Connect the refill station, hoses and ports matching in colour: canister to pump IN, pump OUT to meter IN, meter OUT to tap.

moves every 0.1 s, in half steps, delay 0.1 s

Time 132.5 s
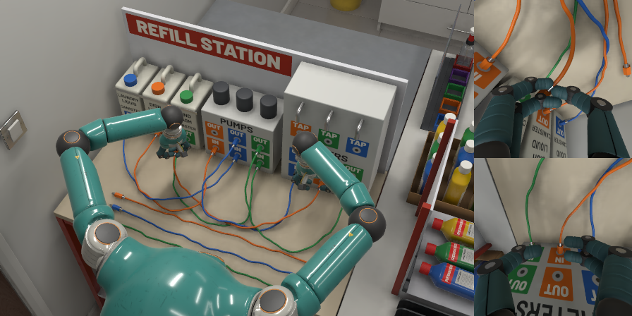C551 R545869518520598507410515541029t500476629i512523631m488523630e569814449 L428876563489598519418502443000t500506632i512492633m488505623e370811516

R519464455504506502500 L460500503503448500500t500475476i500526481m500507497
R523468455504508502500 L460500503503450500500t500474473i500528479m500508496
R525466453505508504500 L458498504503450498500t500473472i500529478m500509495e487492493
R526468452505506504500 L461504505502454499500
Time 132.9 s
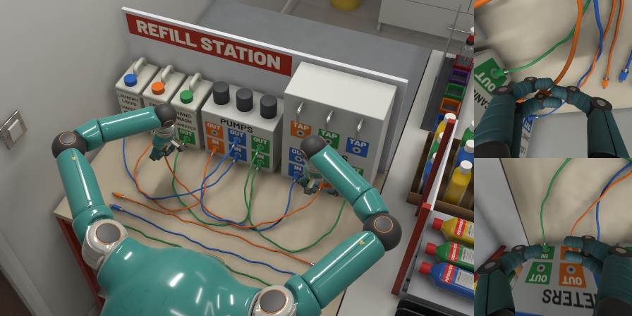C551 R549862510519598509412513545029t500476629i512523631m488523630e574810442 L420877564484597516442504419000t500506632i512492633m488505623e368812515

R528468451505506504500 L465510504502458499500m500509495
R528470451505508504500 L471524502503466500500
R528470454505508504500 L481536502503476500500
R528474454505506504500 L488552501500488500500
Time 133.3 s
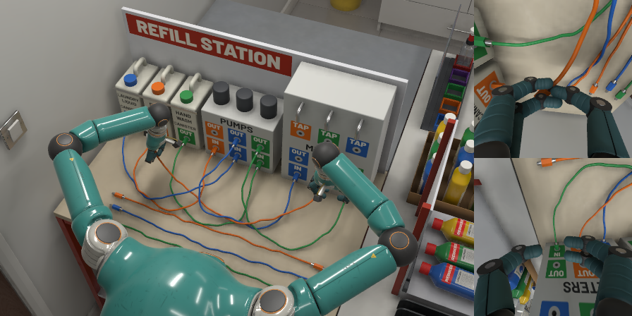C551 R555855499517598513414509550029t500476629i512523631m488523630e581807429 L413880565480597513467506406000t500505632i512492633m488506622e365812514

R528482454505506504500 L496562501
R529490455505506504500 L499564498500500500500
R528496458506506505500 L502562499t500474473i500529479m500508496
R528498461505506506500 L500552500t500476477i500526482m500506498
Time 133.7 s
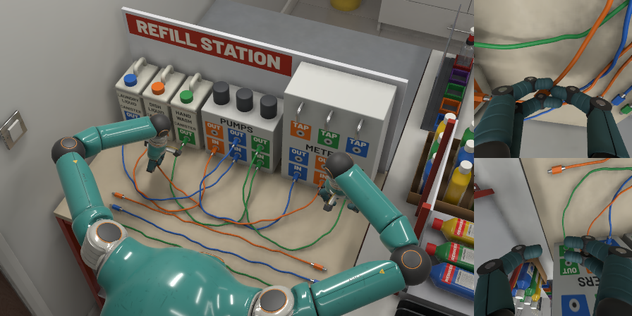C551 R562852488515597517417503555029t500476629i512523631m488523630e587804413 L412895565480597512471505405000t500505632i512492633m488506622e366819515

R523492467504506505500 L500542500t500479481i500524484m500504500e508512504
R517488472 L500532500
R513488477503502500500 L500524500
R511492484 L499520498t500481483i500522486m500502500
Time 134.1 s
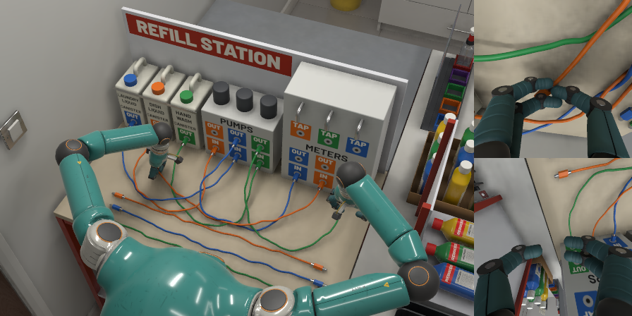C551 R566850482514597519418500558029t500476629i512523631m488523630e588803404 L412903565480597511471505405000t500506632i512492634m488506623e368821516

R507494490500502500500 L502512499t500484487i500519489m500499502
R505496494
L500502500
hold
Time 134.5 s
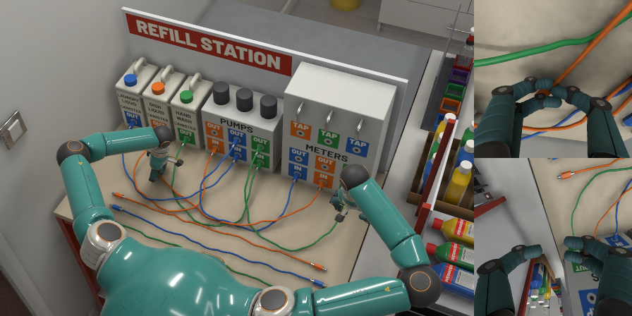C551 R567849481514597519419500558029t500476629i512523631m488523630e588802402 L412904565480597512471505405000t500506632i512492634m488505623e368822516

hold
hold
hold
L500498500
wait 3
L500498500t500487488i500516490m500497503
L500494500t500499494i500504494m500487506
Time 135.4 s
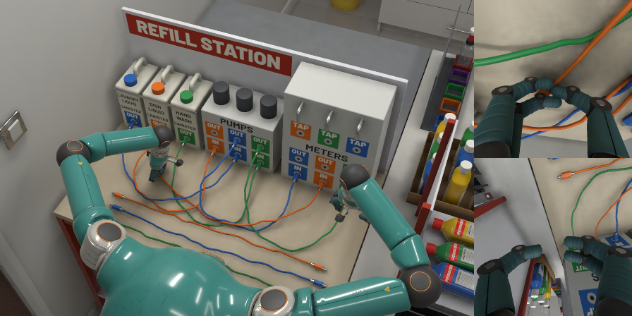C551 R567849481514597519419500558029t500476629i512523631m488523630e588802402 L412904564480597512471505405000t500506632i512492634m488505623e368822516

L500484500t500512497i500490496m500476507
L500470500t500518499i500486497m500477507
L501454502t500518501i500485499m500478507
L498446501t500509500i500490498m500484504
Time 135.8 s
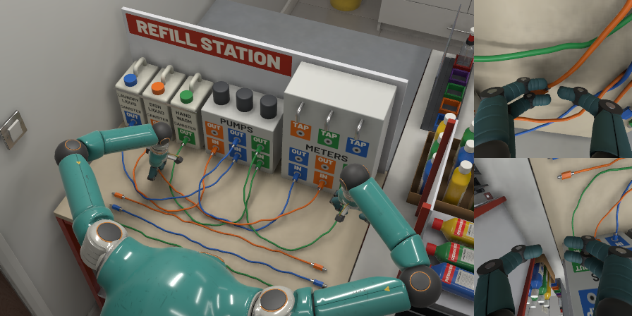C551 R567849481514597519419500558029t500476629i512523631m488523630e588802402 L412898565480597512471506405022t500521630i512478632m488486628e367819515

L498452501i500495497m500486503
L500464500m500488503
L500482500i500503497
L500494500i500506497
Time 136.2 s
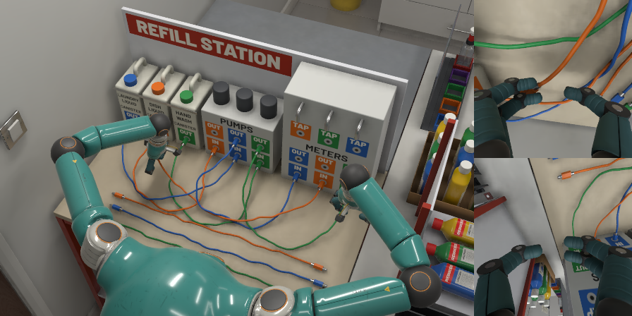C551 R567849481514597519419500558029t500476629i512523631m488523630e588802402 L412890564480597512470506405034t500524629i512469631m488477629e366816515

Li500508497m500493503
Li500510497m500494503
Li500511496
Li500513496m500494504
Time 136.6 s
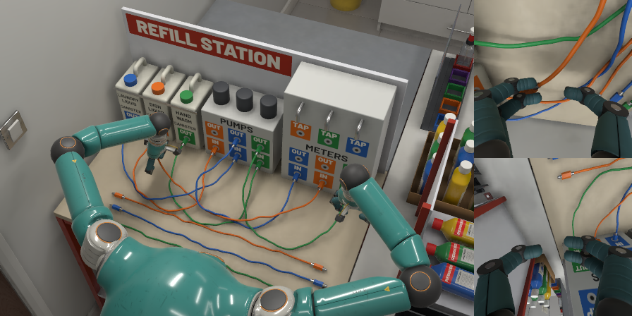C551 R567849481514597519419500558029t500476629i512523631m488523630e588802402 L412890564480597512471505405033t500524629i512470632m488477629e366816515

Li500513495
Li500514495
Li500514495m500491505
Li500514494m500490505
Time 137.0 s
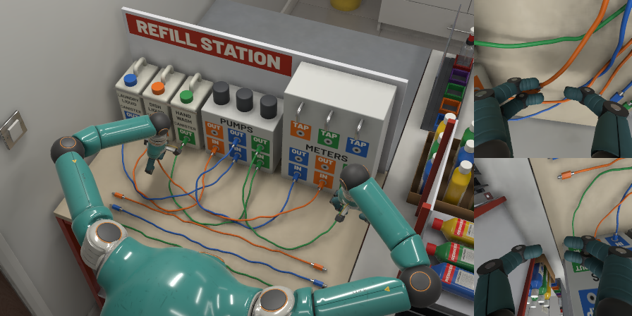C551 R567849481514597519419500558029t500476629i512523631m488523630e588802402 L412890565480597512471505405030t500524629i512474632m488481629e366816515

Li500514494m500488505
Li500514494m500487506
L500504500t500506500i500508494m500479505
L498516497t500512504i500498504m500467510
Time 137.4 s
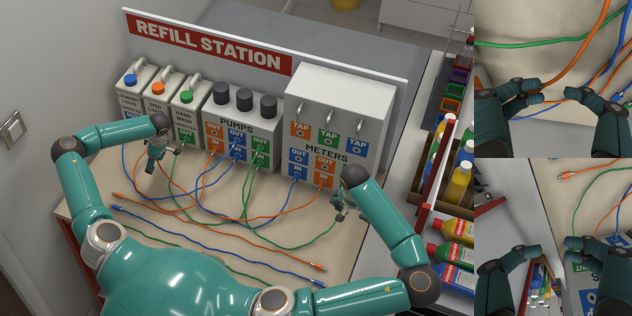C551 R567849481514597519419500558029t500476629i512523631m488523630e588802402 L412890565480597512471506405031t500525630i512483628m488471634e366816515

L498528494t500515511i500477519m500480513
L498536494t500515515i500475518m500492511
L497536492m500503506
L497528492i500492503
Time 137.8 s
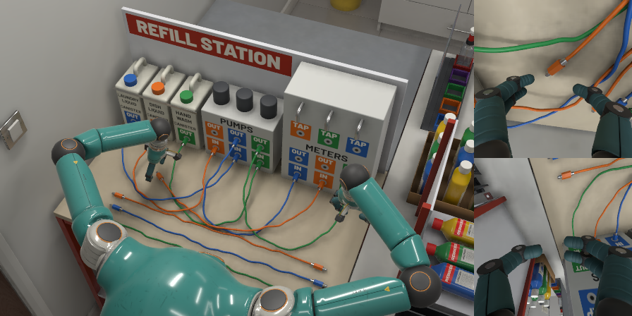C551 R567849481514597519419500558029t500476629i512523631m488523630e588802402 L412897563480597512471505405070t500543644i512459646m488452646e365819515

L500520493
L498510494
L498502494t500501499e497492500
Re499498498 L498498494t500501500m500501500
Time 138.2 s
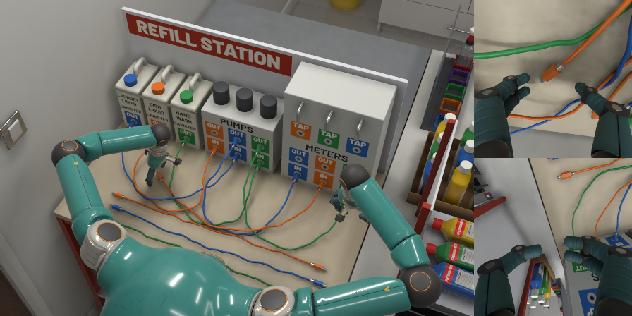C551 R567849481514597519419500558029t500476629i512523631m488523630e588802402 L411900562480597512471505405071t500544645i512456647m488455646e365819515

L498498494
L498498494
L497502492
L498500494
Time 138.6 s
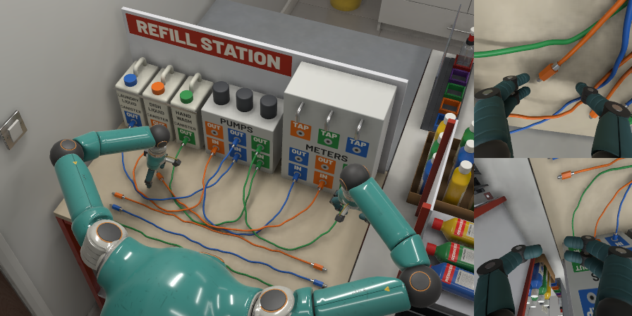C551 R567849481514597519419500558029t500476629i512523631m488523630e588802402 L411900560480597512471505405072t500545646i512456647m488456646e364819514

hold
hold
L502498499500504500500
L502496499500508500500t500497496i500504495m500505495
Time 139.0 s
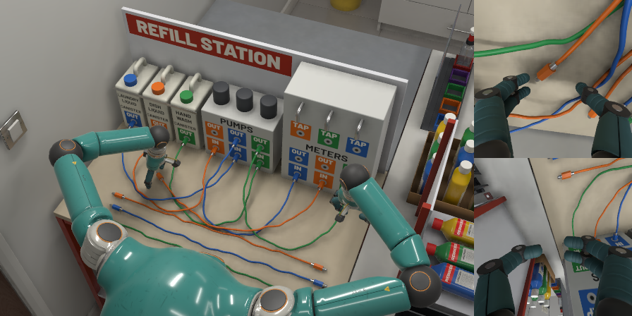C551 R567849481514597519419500558029t500476629i512523631m488523630e588802402 L411899560480597512470505405072t500545646i512456647m488456646e364818514

L503492500500514500500t500492490i500512484m500512484
L506490501500522500500t500489485m500512485
L508488501500528500500t500489488i500510489m500510490
L507486500500530500500t500492493i500510496m500510497
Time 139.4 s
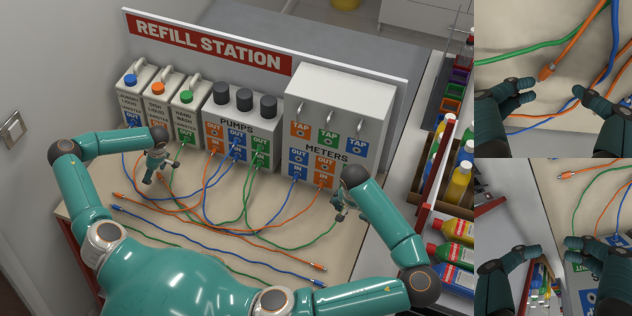C551 R567849481514597519419500558029t500476629i512523631m488523630e588802402 L412897560482597515455505411047t500534632i512469632m488469631e363817513

L507484500499532498500m500506499
L507486500499532498500t500497499m500506500
L507486500500532500500t500496500
L508484501500532500500t500498500i500503499m500504499
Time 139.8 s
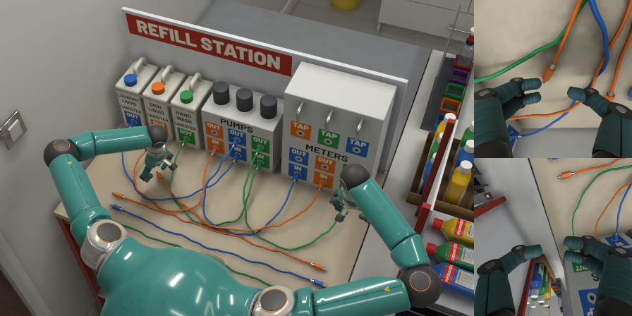C551 R567849481514597519419500558029t500476629i512523631m488523630e588802402 L413894560486597519435506424034t500528630i512477631m488477631e361816512

L508484501500532500500t500493497i500508497m500508497
L507486500500532500500t500499499i500501499m500501499
L506488501498528501500t500494498i500504499m500504499
L506488501498524501500t500500502i500496502m500496502
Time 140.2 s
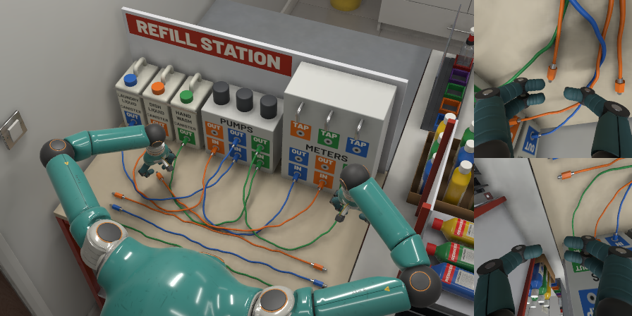C551 R567849481514597519419500558029t500476629i512523631m488523630e588802402 L415891560491597521421506439026t500524628i512481629m488481629e359815511

L506492501500518500500
L503496500500512500500m500496501
Lt500501500
L500500500
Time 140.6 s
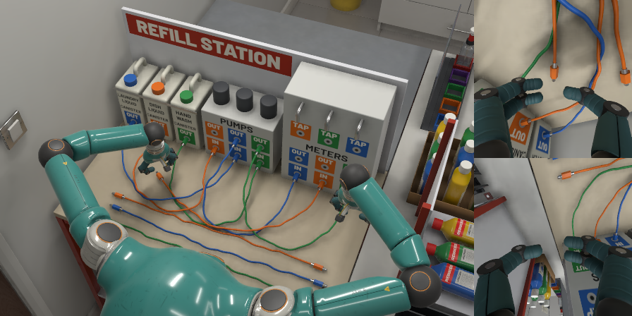C551 R567849481514597519419500558029t500476629i512523631m488523630e588802402 L416890560493597522414505449029t500524629i512478631m488477631e359814511

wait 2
L500514500498500497500t500499500i500501500
L499530498495500496500t500497499i500502499m500502499
L497546500492498496500t500499500i500501500m500501500
L498556501491498494500t500497499i500502499m500502499e508520507
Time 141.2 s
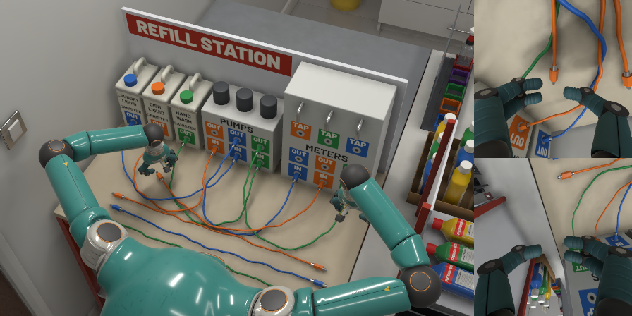C551 R567849481514597519419500558029t500476629i512523631m488523630e588802402 L416894560494598519414505449026t500522629i512479630m488478630e359816511

L498552501494498495500t500495498i500504498m500504498e506516505
L500542500496500498500t500500501i500500501m500501500
L500528500i500499501
L500518500t500499501i500503501m500502501
